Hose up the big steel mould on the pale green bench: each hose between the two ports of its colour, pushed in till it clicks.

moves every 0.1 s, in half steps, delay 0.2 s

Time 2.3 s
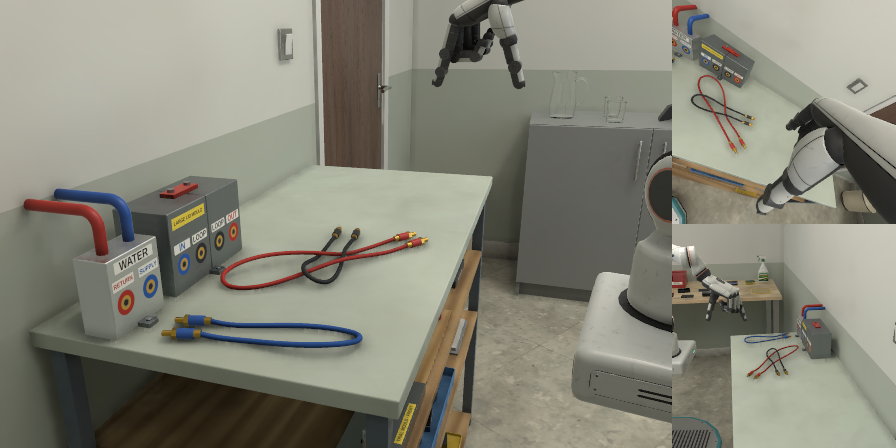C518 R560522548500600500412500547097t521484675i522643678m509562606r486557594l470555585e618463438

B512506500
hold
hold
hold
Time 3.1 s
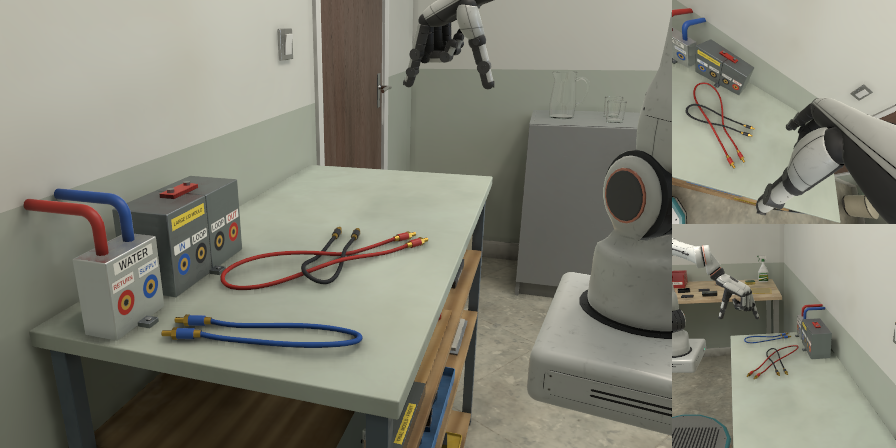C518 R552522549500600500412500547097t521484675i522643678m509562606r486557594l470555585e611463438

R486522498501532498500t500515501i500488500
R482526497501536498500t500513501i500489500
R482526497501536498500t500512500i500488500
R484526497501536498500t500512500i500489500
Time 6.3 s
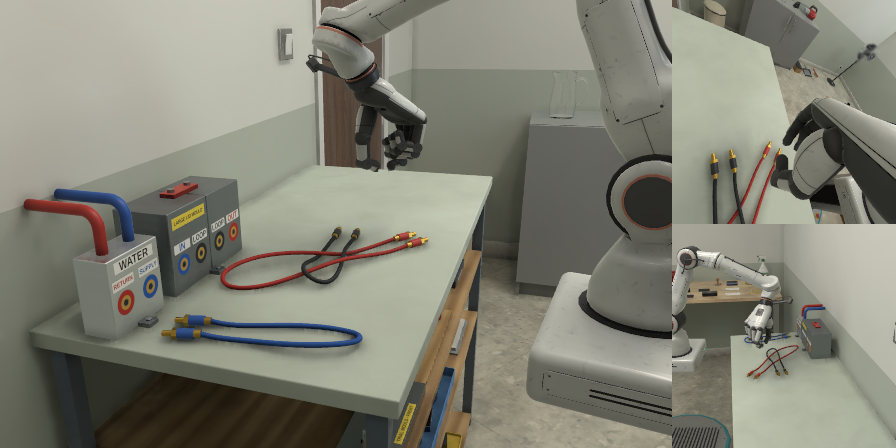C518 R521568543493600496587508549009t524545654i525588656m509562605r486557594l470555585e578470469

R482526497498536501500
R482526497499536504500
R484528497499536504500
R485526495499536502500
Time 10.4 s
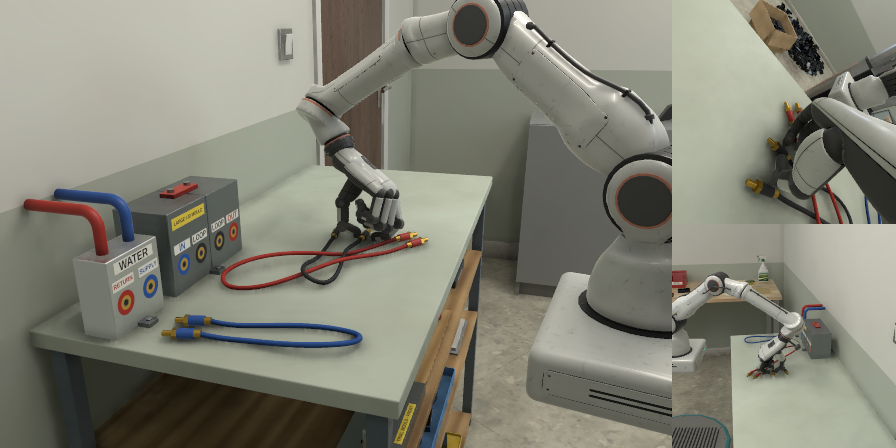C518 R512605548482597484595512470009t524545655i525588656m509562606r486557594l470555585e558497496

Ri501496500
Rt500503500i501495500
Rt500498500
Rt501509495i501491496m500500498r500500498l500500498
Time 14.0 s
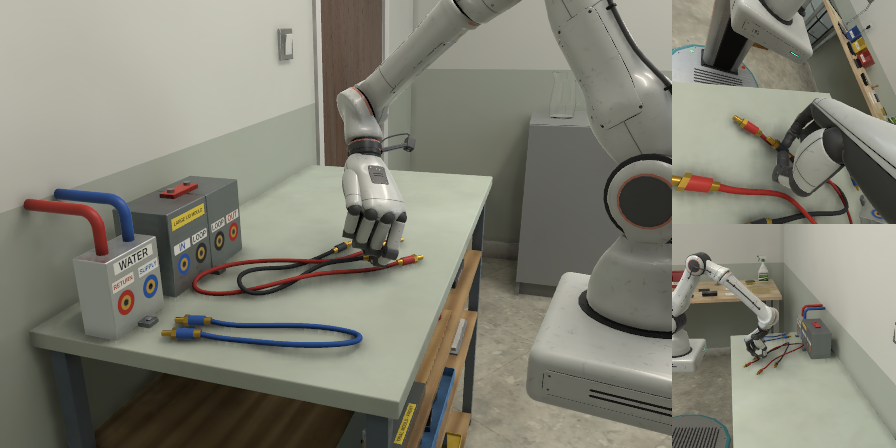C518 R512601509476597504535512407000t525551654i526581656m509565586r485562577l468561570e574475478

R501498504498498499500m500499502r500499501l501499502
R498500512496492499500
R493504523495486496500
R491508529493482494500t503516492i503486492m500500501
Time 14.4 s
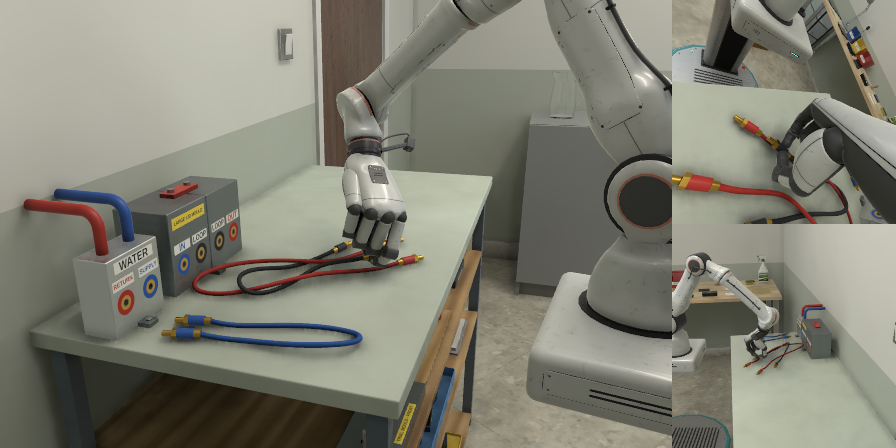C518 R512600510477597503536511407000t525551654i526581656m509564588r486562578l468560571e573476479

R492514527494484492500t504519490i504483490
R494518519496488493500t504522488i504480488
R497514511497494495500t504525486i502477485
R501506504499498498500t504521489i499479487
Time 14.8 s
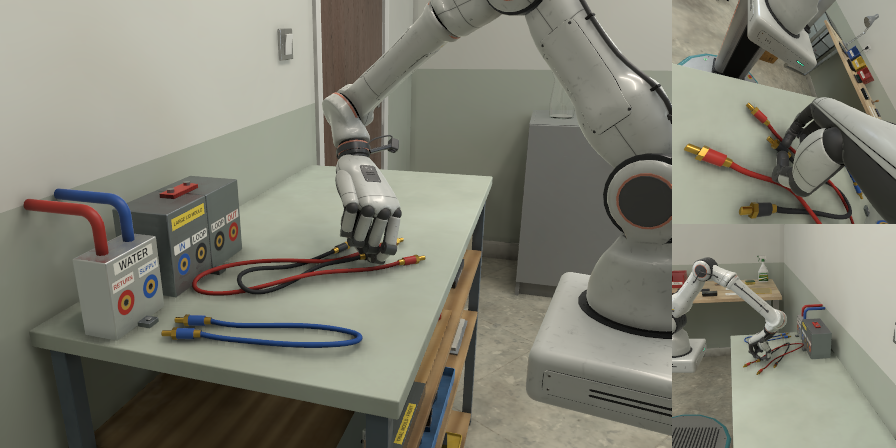C518 R510603515481598495547505412000t525552654i531581656m509564589r486561579l468559572e566484486

R502502501t502508497i501491496
Rt501500500i503500500
Rt501499500i502501500
Rt501498499i501502499
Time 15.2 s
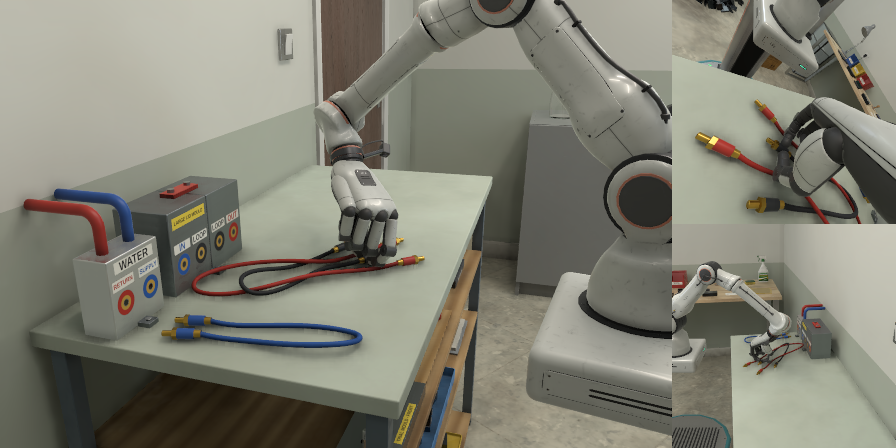C518 R510604516483598494549503413000t524552654i529581656m509564589r486561579l468559572e565485487

Rt501498499i501502500
Rt500496499i501506500m500499502r500499502l500499502
Rt500495500i498507501m500499508
Rt499497501i496507502m500499508r500499507l501497507
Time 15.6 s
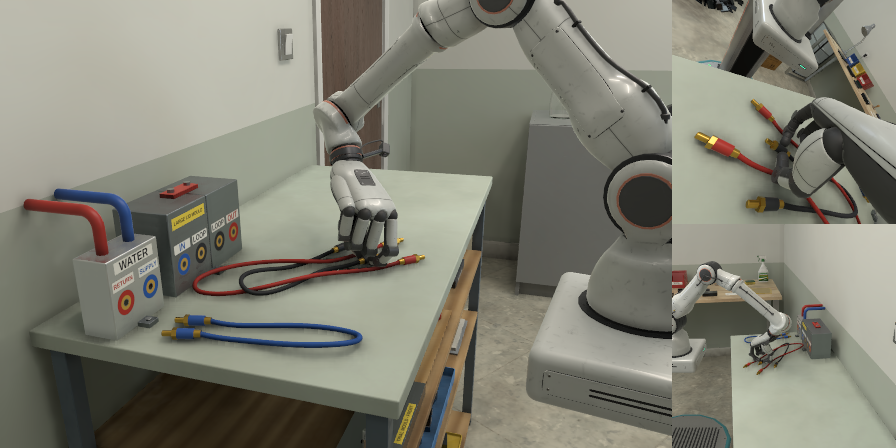C518 R510604516484598494549503413004t525549654i530583656m509564589r486561579l468559572e565485487

Ri494505502m500500509r500495507l501499504
Ri494503501m500500508r500497509l502498507
Rm500499507r500499507l501499506
Ri497500500m500500503l501499506
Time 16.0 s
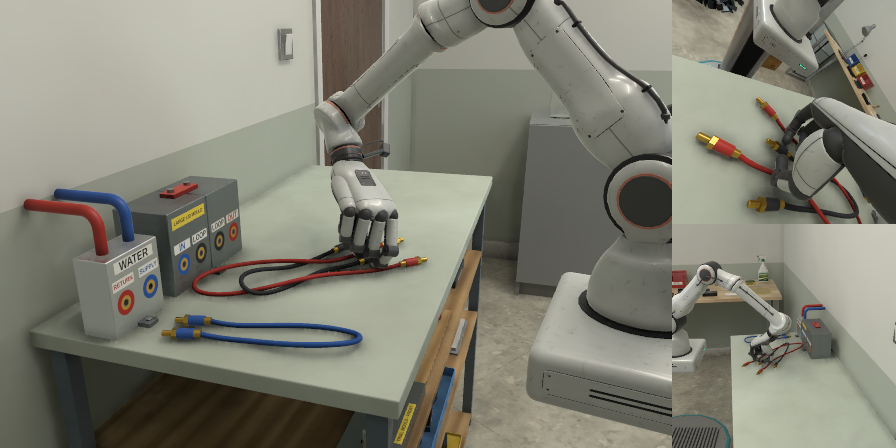C518 R510605516483598494549503413011t524545655i525590657m509563600r486557587l469557578e565485487

Ri498499499m500500502r500500503
Ri498498499
hold
R501486498i498497499
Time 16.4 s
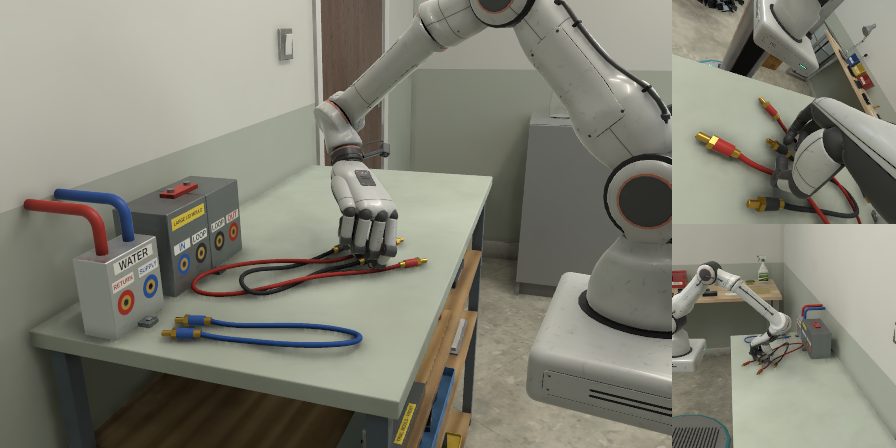C518 R510605516483598494549503413010t524545655i524591657m509562605r486557594l470555585e565485487

R499472498
R497452503504500495500i499498500
R499440510507498490500i500499500
R503442524513498483500
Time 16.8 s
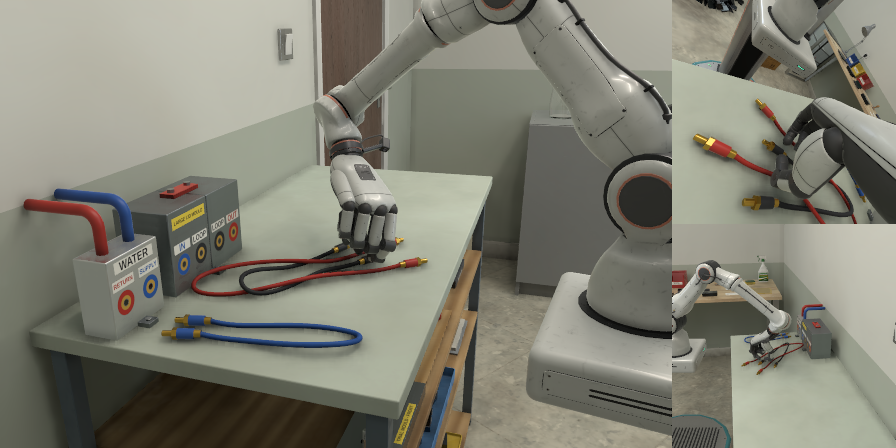C518 R510599516484599495549503413009t524545655i525589657m509562605r486557594l470556585e566483485

R511460534518498476500
R513482541519496470500
R515500542519496470500
R513512539519496472500
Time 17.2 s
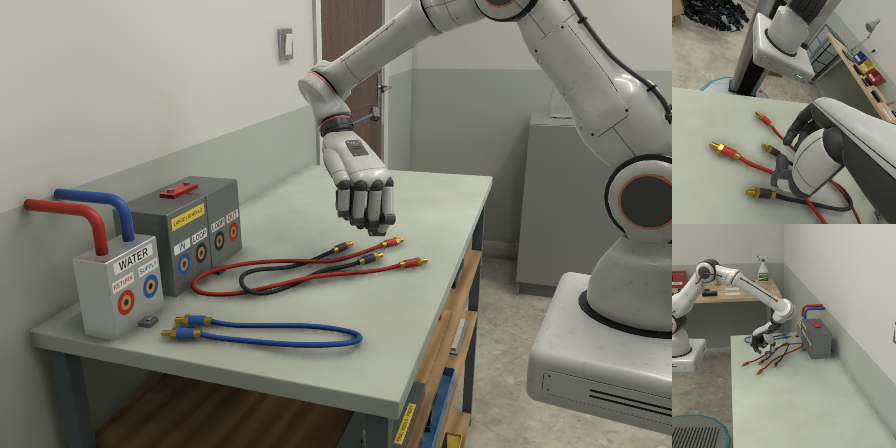C518 R512590523500600506552505415009t524545655i525589657m509562605r486557594l470556585e563484484

R512518535518498476500
R510516524513498483500
R509512517510498488500
R506506508506498493500
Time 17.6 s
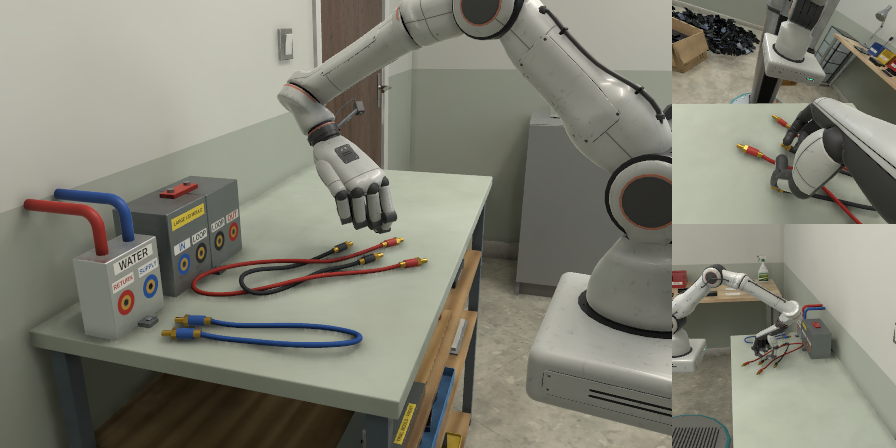C518 R515593531516597518555506417009t524545655i525589657m509562605r486557594l470556585e557490487

R503504503505500497500
hold
R502498499500500500500
hold
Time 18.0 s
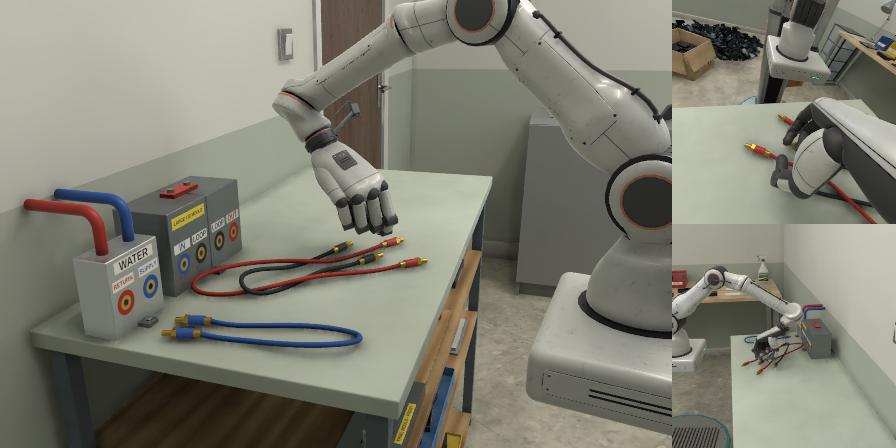C518 R516594533519596521555507417009t524545655i525589657m509562605r486557594l470556585e556491487

hold
R511506505500498500500
R521514513
R534524519500496500500
R539532522500494500500
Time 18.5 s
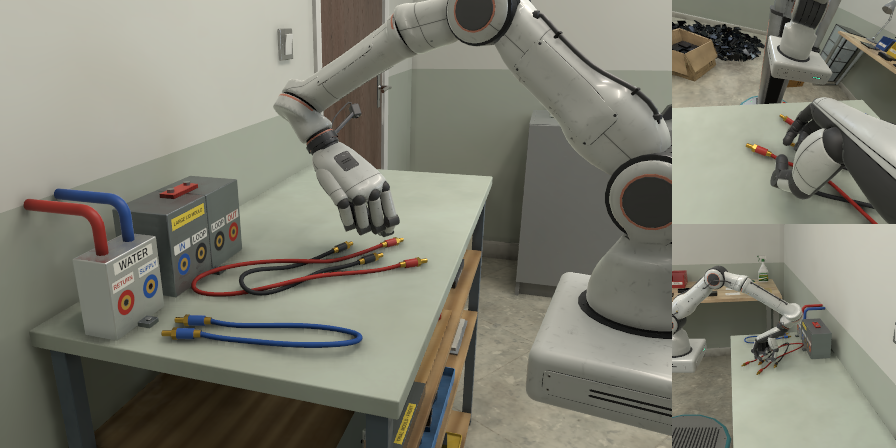C518 R518596534519596521556507418009t524545655i525589657m509562605r486557594l470556585e557491487

R530536517
R516532509t500502500i500497500
R508522502t500504500i501495500
R504512499t500504500i501495500
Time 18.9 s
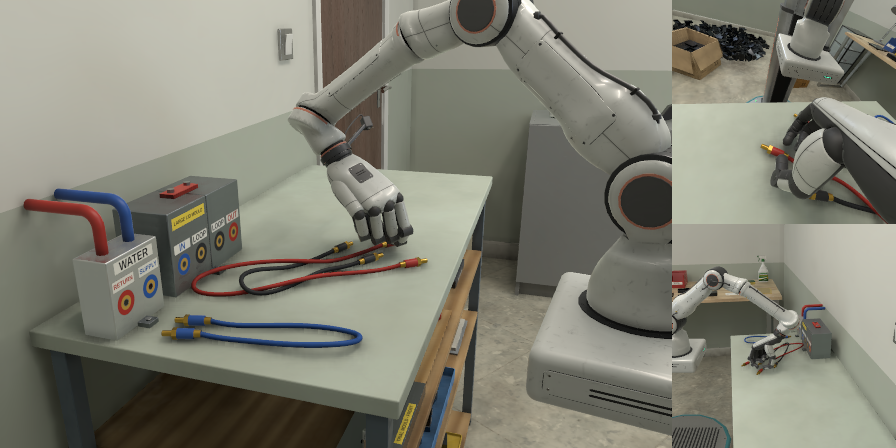C518 R523603538519596521558507419009t524545655i525588657m509562605r486557594l470556585e558492490

Rt500504500i501494500
Ri500494500
Rt500498499i500499499
R501498498t501509495i502490494m500500498r500501498l500500498
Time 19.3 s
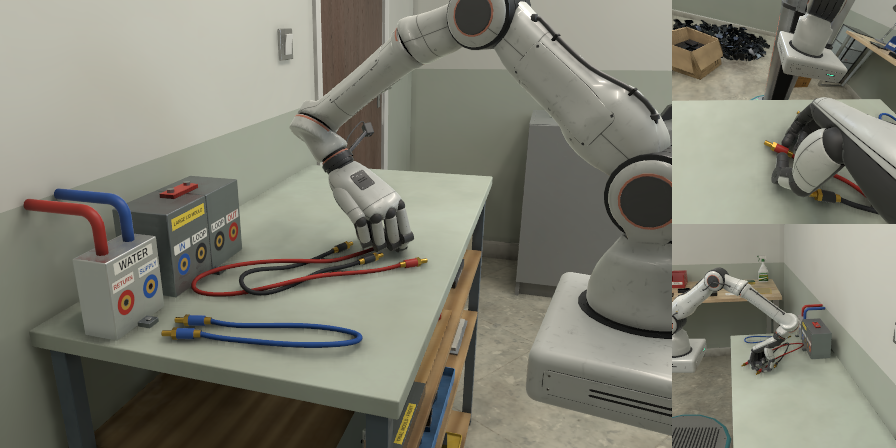C518 R524605538519596522558507419002t524549655i526582658m509562605r486557594l470556585e557493490

Rt503521488i504480487m500499495r500500496l501500496
Rt504529484i506474483r500500496
Ri504475483m500500495r500500496l501501496
Rt504529484i504473483m500500495r500500496l501501496
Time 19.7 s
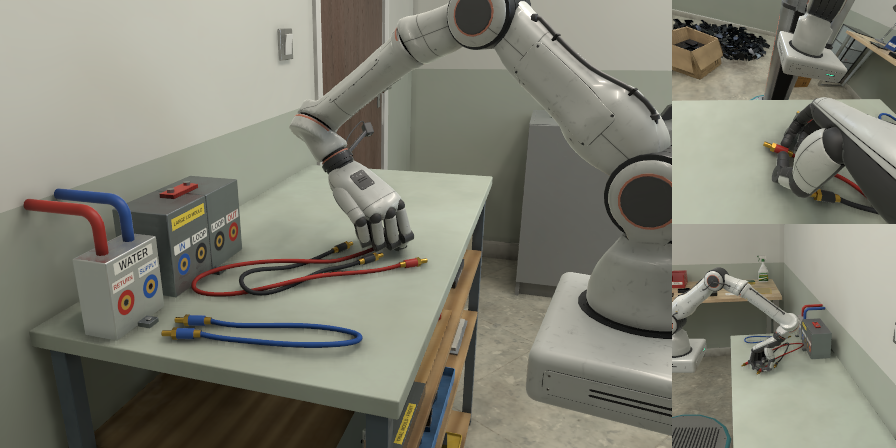C518 R524605538519596522558507419000t525551653i528580655m509561601r486557590l470556581e557493490

Rm500500496r500500496
Rm500500496r500501496l500501497
R502496501m500500496r500501496l500501497
R501486502500498500500m500500496r499501496l500501497
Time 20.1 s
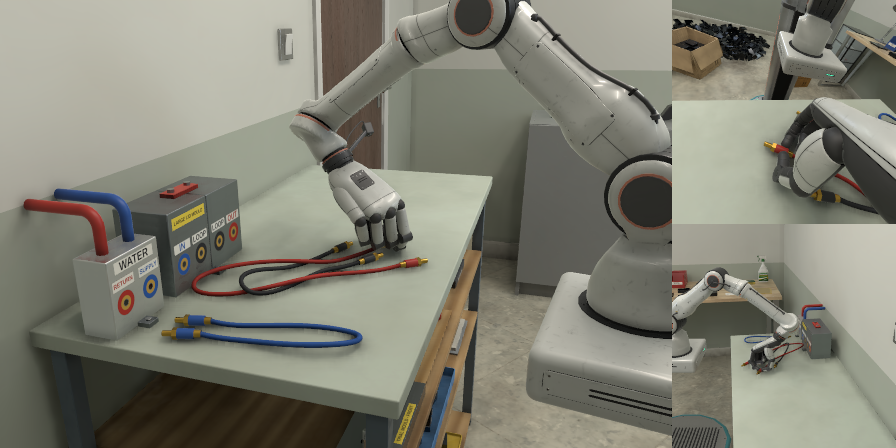C518 R524605538519596521558507419000t524551654i526579656m509561595r486557585l470557577e557493490

R502472509500496500500m500501497r499501497l500501497
R498454520500490500500
R492444535500484500500t505529483m500502498r500502498l500501498
R478454552502478501500
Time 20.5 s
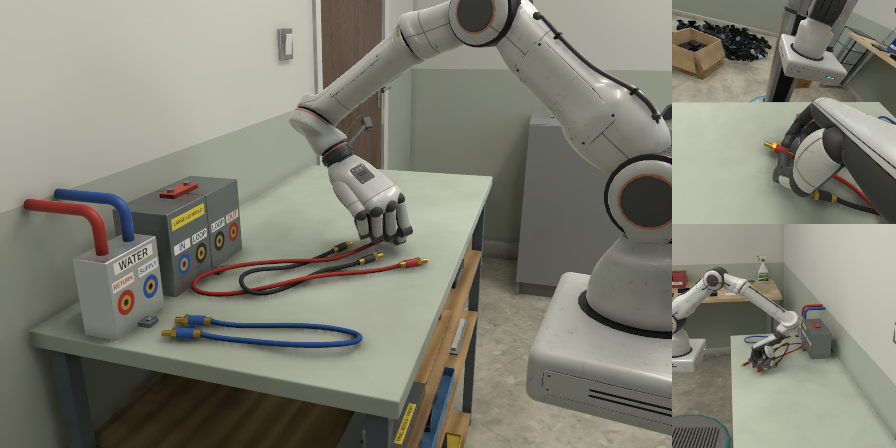C518 R523599540518596522562507422000t524551654i526580657m509562591r486558581l469558573e558491489

R468472566502470501500
R457490568501466498500i506473481r499502499
R449500566501464498500
R437510558502464499500
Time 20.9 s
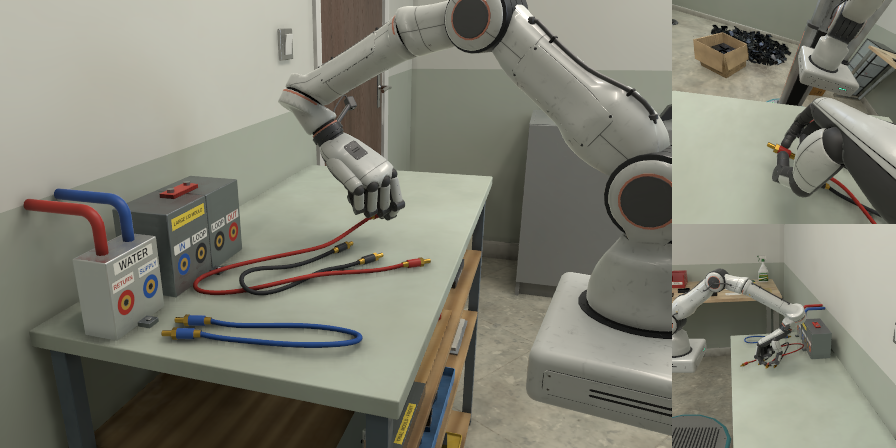C518 R516592553512596525576507436000t525551654i526580657m509564589r486560580l469559572e555497492

R428518552504466501500
R428530539504472501500
R437538529502478501500
R459542519
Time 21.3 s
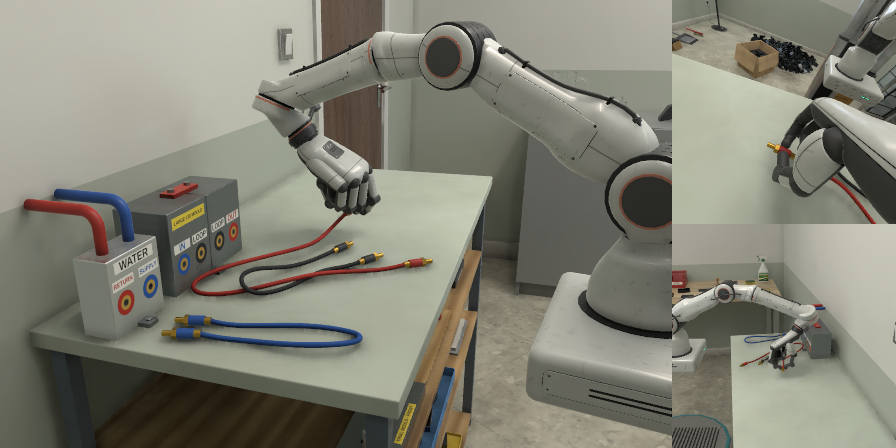C518 R501596565507596527589506455000t525551654i526580657m509564589r485561579l469559572e545513496

R480540511
R493528504
R496514501t503522488i504479487
Rt501508496i501492496
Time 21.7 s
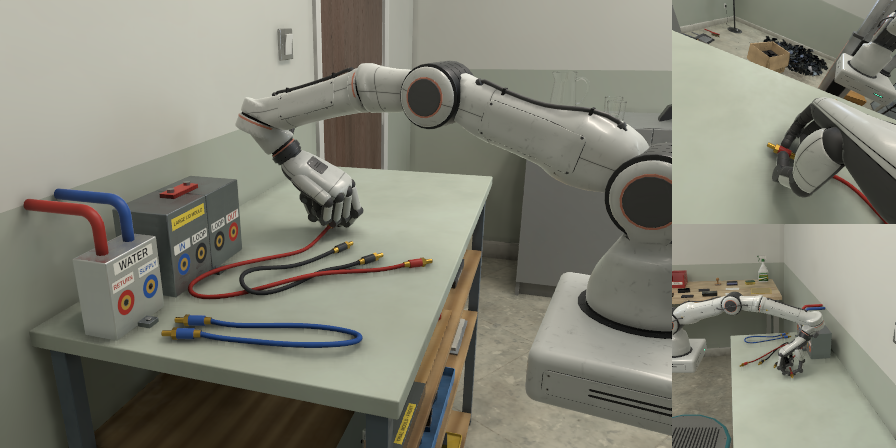C518 R495604567506596527591506460000t525551654i526580657m509564589r485561579l469559572e541524498

Rt500499500i499500500
Rt500499500i499501500
Rt500498500i500502500
Rt500497500i500502500
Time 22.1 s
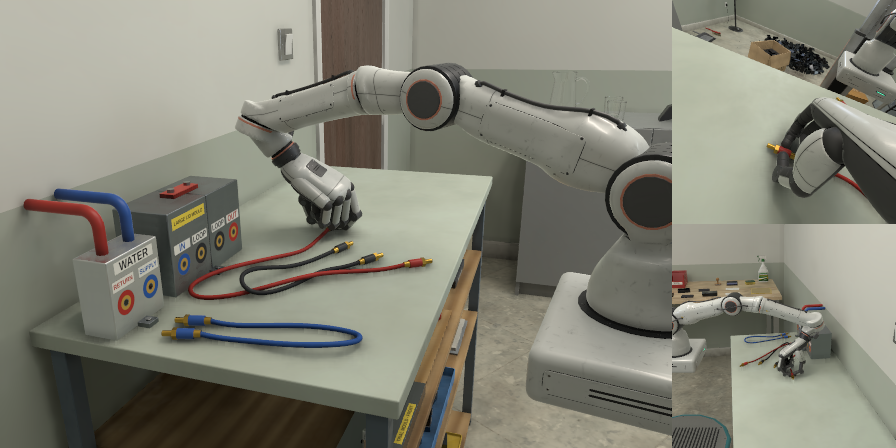C518 R495605568505596528591507460001t525550654i526581657m509564589r485561579l469559572e541524498

Rt500494500i499507500m500499502r500499502l500499502
Rt500494500i499508499m500499508
Rt500497500i499505499m500499508r500497508l500499506
Rt500500501i500501500m500500509r500498505l502496506
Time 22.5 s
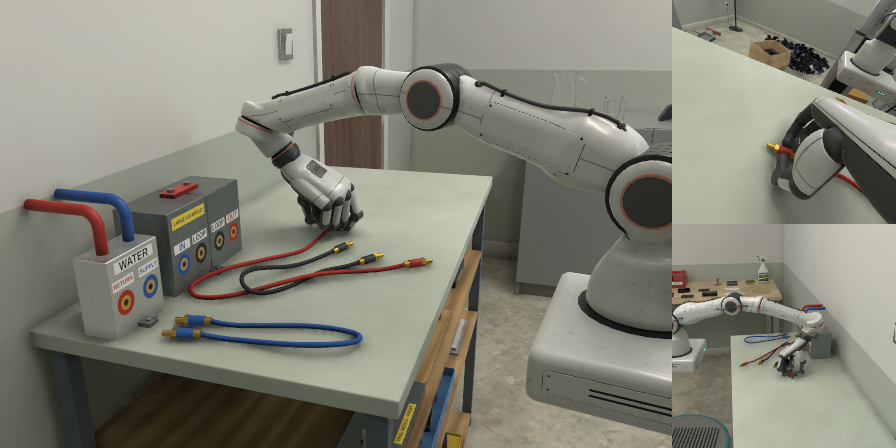C518 R495605568505596528591507460009t524545654i525588657m509563593r486560581l468558573e541524498

Rt500501500i500499500m500500508r501496506l501498507
Rt500501500m500499505r501498505l501499506
Ri500499500m500500503
Rm499500502r500500503
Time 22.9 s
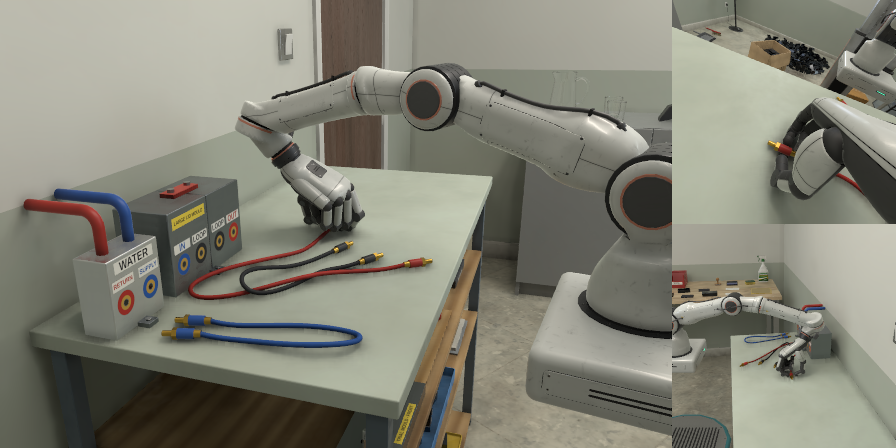C518 R495605568505596528591507460010t524545654i525589656m509562603r486556589l469555582e541524498

Rr499501502l500500501
R502496499m500500501r499501502
R501484496
R500468492
R506452479498506501500
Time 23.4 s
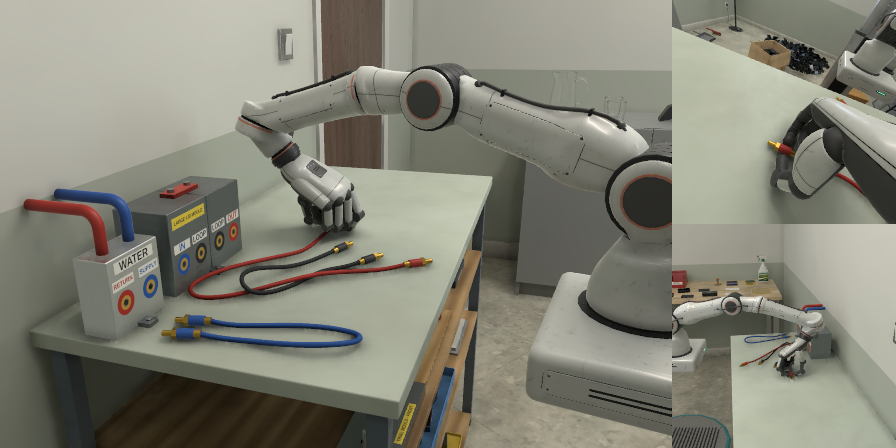C518 R495605567505596528591507460009t524545655i525589657m509562605r486557593l469555584e541523497

R515442463495512503500l501500500
R527450443490522505500
R538466428485530508500
R542478423484534510500
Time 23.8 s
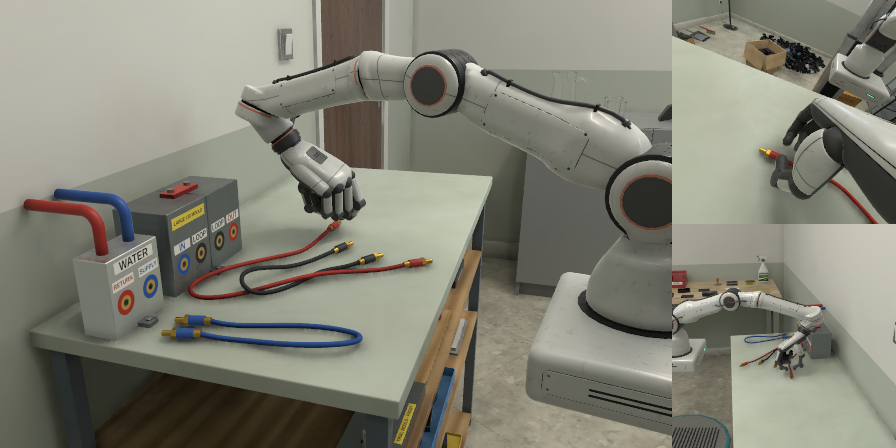C518 R497595562505597525589508454009t524545655i525589657m509561605r486557593l470556584e545512495

R543482421484534512500
R544488421484534512500
R544492421484534512500
R544498421483534514500
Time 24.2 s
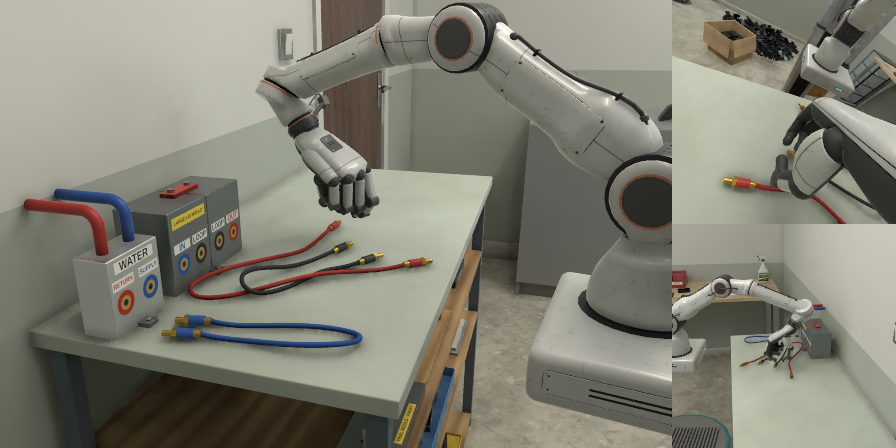C518 R505590545501599515574509434009t524545655i525589657m509561605r486557593l470556584e555495491

R544502421485534514500
R544506423487534515500
R543508421487534515500
R541510427489530516500
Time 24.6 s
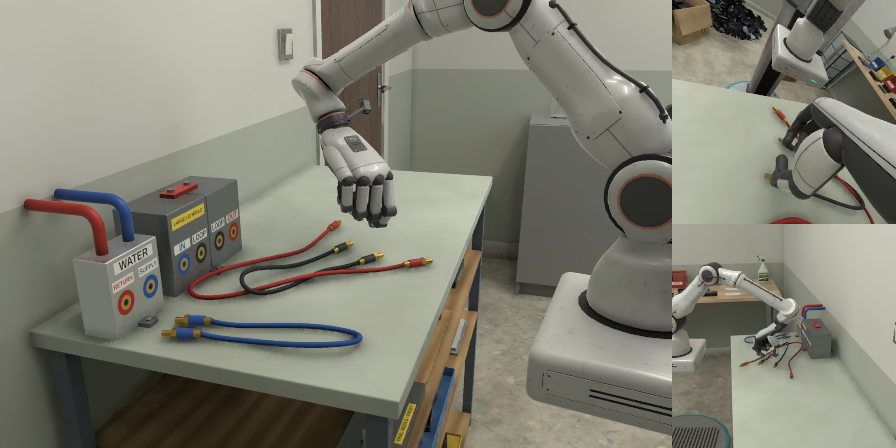C518 R514591528494600506555508417009t524545655i525589657m509562605r486557593l470556584e567482484

R537512434491528516500
R530508450492522512500
R520506466494514507500
R511504483497506503500
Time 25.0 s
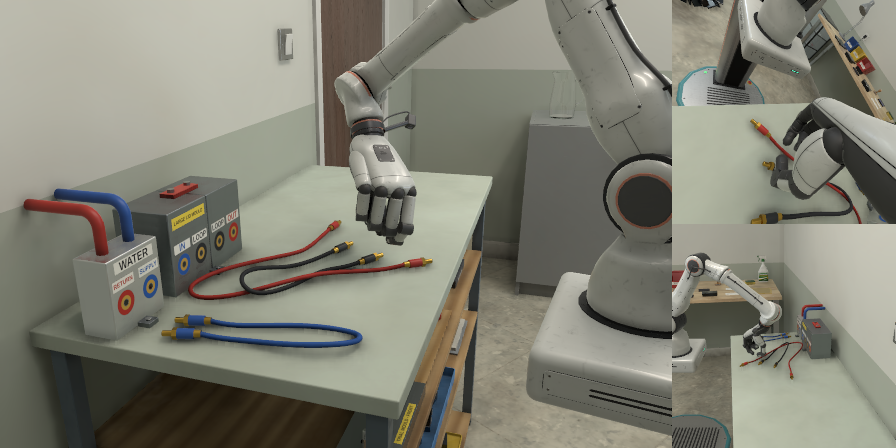C518 R521593513484599503534508406009t524545655i525589657m509562605r486557593l470556584e579473477

R505502491498504501500
R503498497
hold
hold
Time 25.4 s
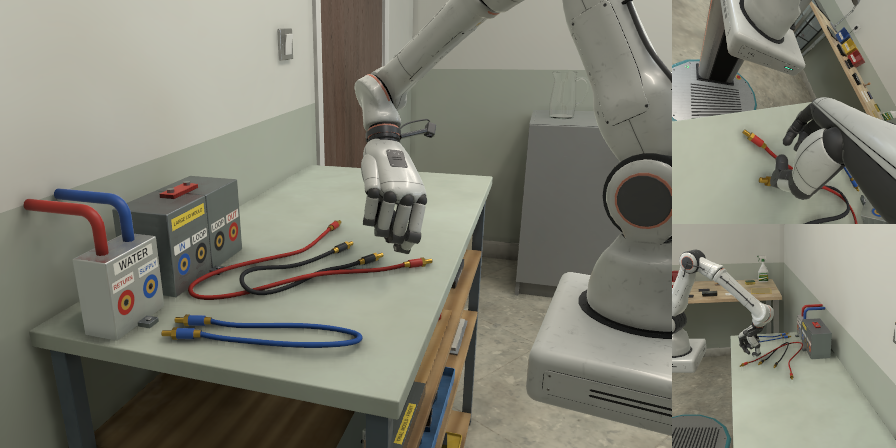C518 R523594509482598502529507405009t524545655i525589657m509562605r486557593l470556584e580472476

hold
R513506500
R525516501
R537528503
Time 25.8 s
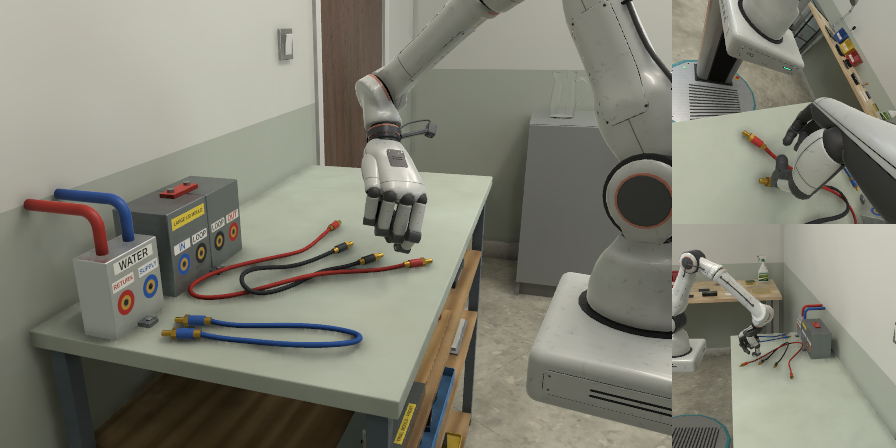C518 R524594509482598502529507405009t524545655i525589657m509562605r486557593l470556584e581472476

R543536502499500502500
R531538501
R516536501t500502500i500497500
R506524500t500505500i501495500
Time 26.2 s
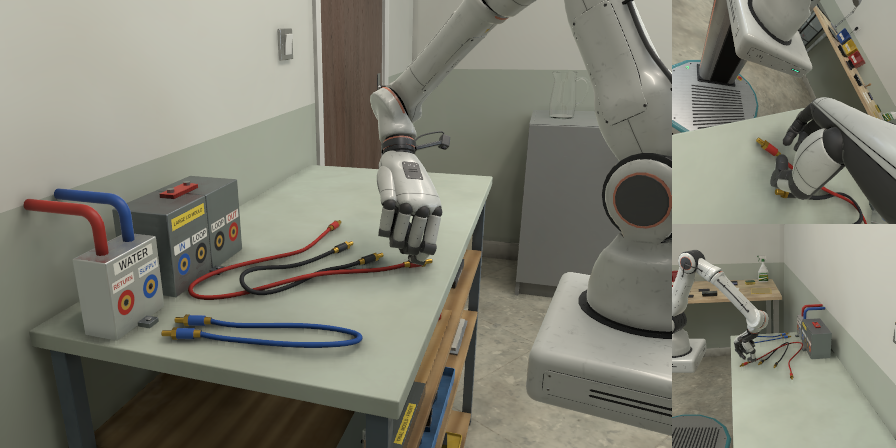C518 R531602510481598501529507404009t524545655i525589657m509562605r486557593l470556584e582472478

R502510499i501495500
Ri501495500
R502502501t500498500i500496500
Ri499500500
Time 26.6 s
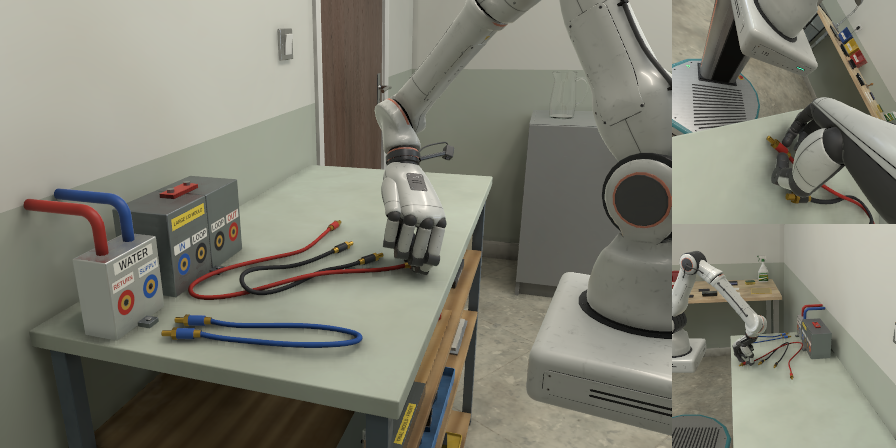C518 R532605510481598501529507404002t524549655i526583656m509562605r486557593l470556584e581473479

Rt501510495i501491496m500500498r500501498l500500498
R500502500t503523488i504482489m500500495r500500496l501500496
Rt504529484i506475483r500500496
Rt504526486m500500495r500500496l501501496
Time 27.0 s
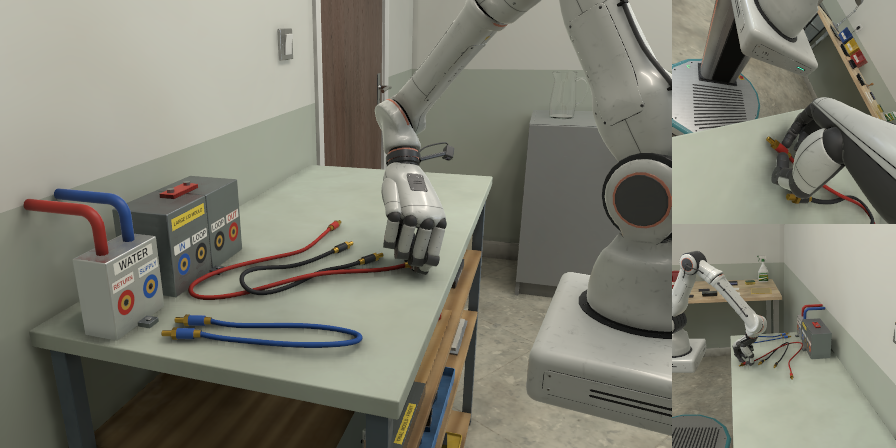C518 R532605510481598501529507404000t525551653i527580655m509562602r486557591l470556582e581473479

Rt504527486i503474483m500500496r500501496l501501496
Ri505474484m500500496r500501496
Rm500500496r500501496l500501497
Rm500500496r500501496l500501497
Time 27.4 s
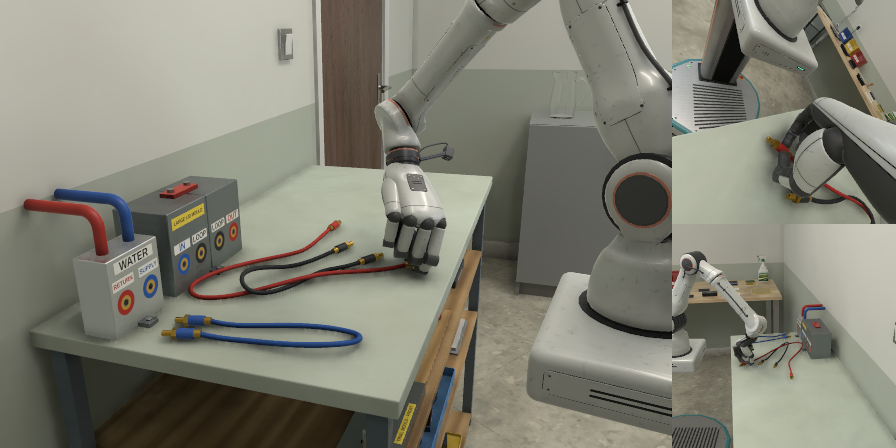C518 R532605510481598501529507404000t524552653i526581655m509562597r486557586l470557577e581473479

Ri505474483m500500496r500501496l500501497
Rm500501496l500501497
Rr499502498l500501498
R501492502m500502498l500501499
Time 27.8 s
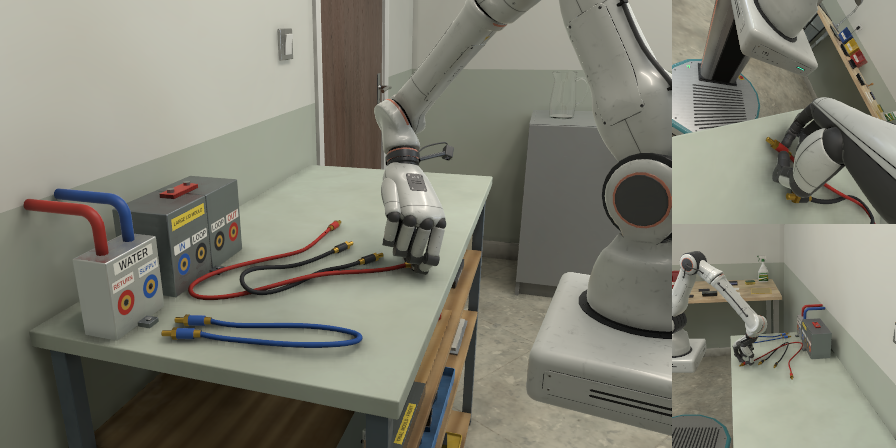C518 R532605510481598501529507404000t524552653i526580655m509562591r486558581l469558574e581473479

R502478507502498501500
R504458520502494499500t505527485i506473482r500502499
R507442531501492498500
R512446552501488496500
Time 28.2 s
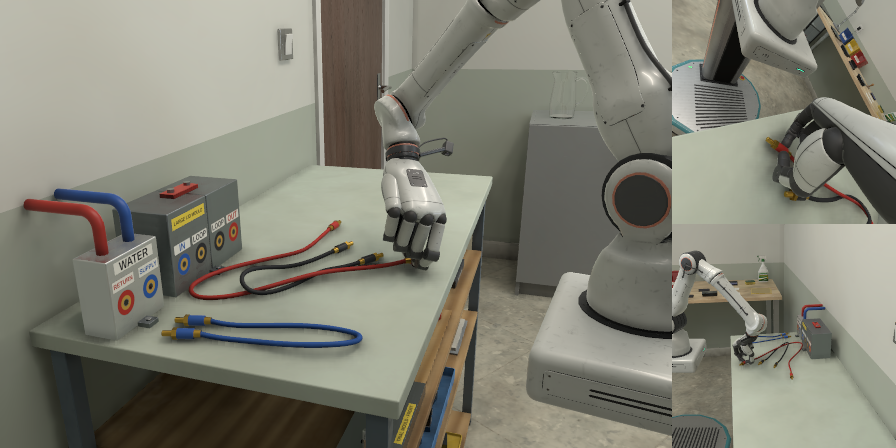C518 R532601512481598502531508405000t524552653i526580656m509564589r486560580l469559573e582472478

R519460575501484496500
R525480591501482496500
R527492598501482496500
R527498598501480496500
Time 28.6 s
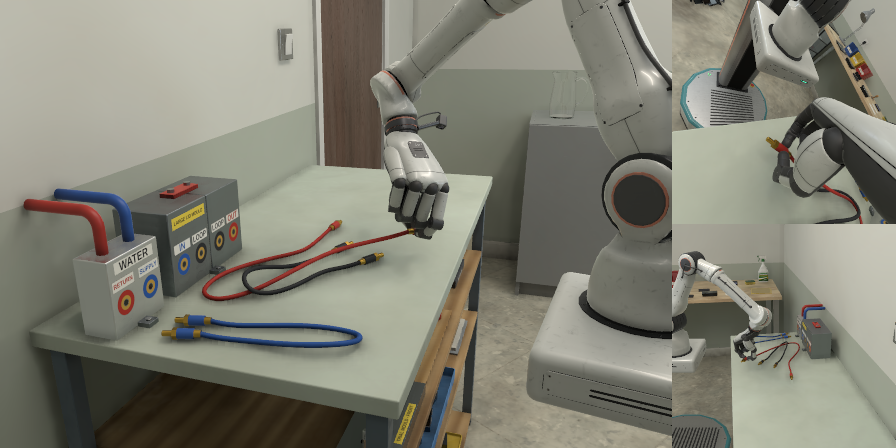C518 R536592527483599500541507409000t524552653i526580656m509564589r486561580l469559572e582474483

R526500600503478497500
R524502601503478497500
R520504602503476497500
R509510601505472497500
